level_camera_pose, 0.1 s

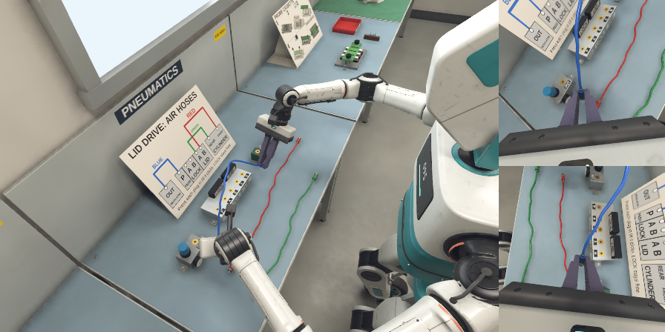R -4 826 741, -33 89 -31, -81 -10 58, 14. L -143 826 423, -26 86 44, 96 20 19, 14. Base. Camera 932, -5 75 66, 100 7 0
R499706435467589469419490558014 L464706356474586544596520519014 B500500500

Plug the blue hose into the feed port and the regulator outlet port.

R495706431459583462423490563000 L461706357467579552594520530000
